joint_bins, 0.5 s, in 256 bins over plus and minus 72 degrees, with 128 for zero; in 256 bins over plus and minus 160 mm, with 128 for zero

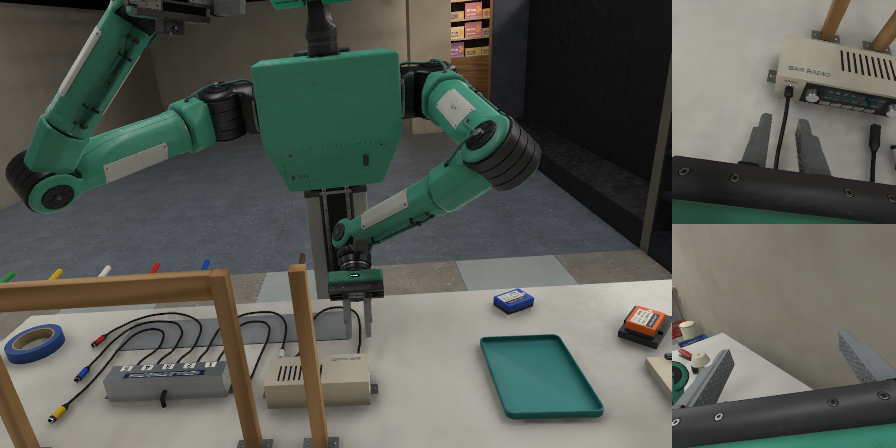R joints 74 49 -22 133 -114 70 28, 503 -175 646, 79 61 -7, 61 -77 16, 110. L joints 84 3 -135 123 -164 95 137, 443 4 51, 80 -7 -60, -9 -100 0, 26. Torso joints 682. Camera 1217 -36 589, -93 2 -37, 6 99 -9

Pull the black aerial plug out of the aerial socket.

128 128 128 128 128 128 128 255 128 128 128 128 128 129 128 53 128
